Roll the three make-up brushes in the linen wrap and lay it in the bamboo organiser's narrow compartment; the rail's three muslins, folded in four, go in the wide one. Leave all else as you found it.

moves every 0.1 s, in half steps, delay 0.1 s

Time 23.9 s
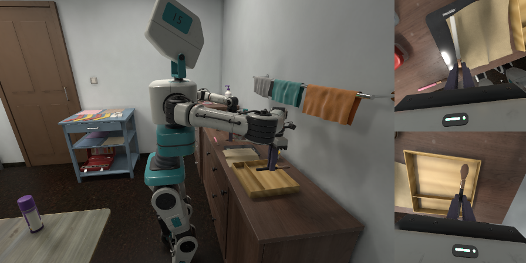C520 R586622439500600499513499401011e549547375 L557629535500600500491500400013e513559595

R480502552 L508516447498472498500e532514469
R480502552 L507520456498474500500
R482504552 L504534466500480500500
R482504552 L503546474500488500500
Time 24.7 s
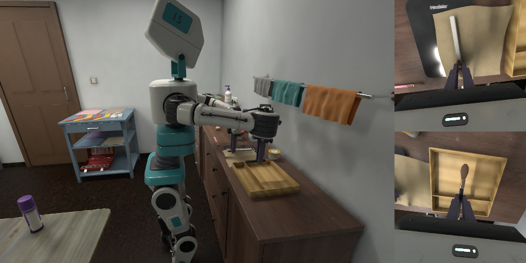C520 R580623457500600500513500401011e555547387 L559641523500600500513500401013e520567586

hold
hold
L500504502
L500506502500500500513
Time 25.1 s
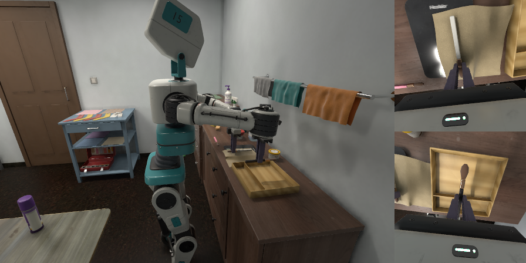C520 R580623457500600500513500401011e555548387 L559641523500600500513500401013e519567586

L500504500
hold
hold
hold
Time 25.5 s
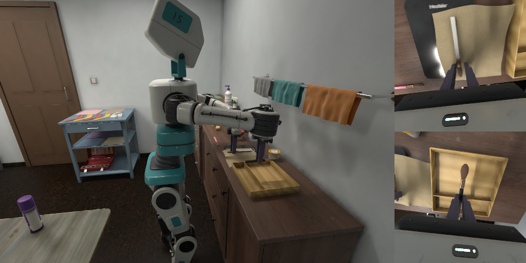C520 R580623457500600500513500401011e555547387 L559642523500600500513500401026e519567586

hold
hold
hold
L500478500
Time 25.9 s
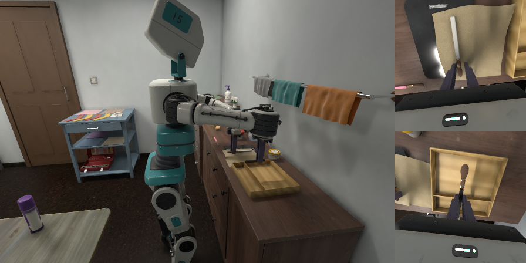C520 R580623457500600500513500401011e555547387 L559642523500600500513500401026e519567586

L500458502500498500503
L499452506500492500500
L497458508500486500500
L496470516500478500500
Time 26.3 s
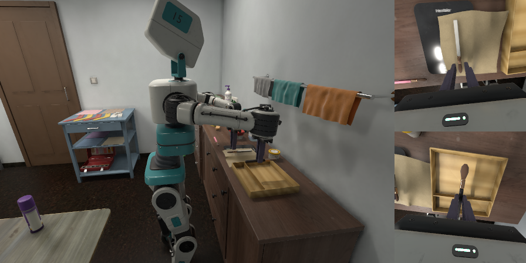C520 R580623457500600500513500401011e555547387 L559632524501600500519500402026e519563588

L491480523500472500504
L489484531500472502500
L486486539500472502500
L483488544500470500500
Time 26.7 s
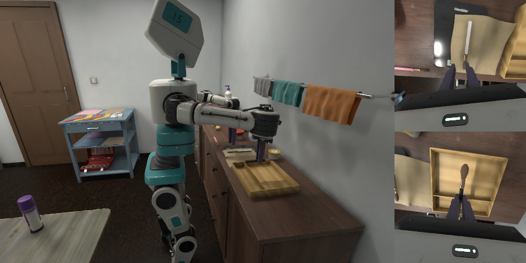C520 R580623457500600500513500401011e555547387 L556628530500600499539499408030e514561593

L483490548500470500500
L482492552500470500500
R500500502 L480492556500470500503
R496500514 L480494556502472502500
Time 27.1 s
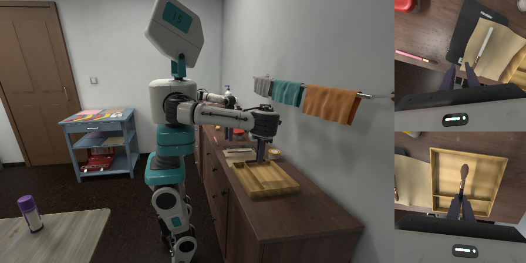C520 R580623457500600500513500401011e555548387 L552626542501600499560499420030e504559601

R493500529 L480494554502472502504
R491500543 L480496552500470500500
R490500549 L480498550500470500500
R488500553 L483500546500472500500
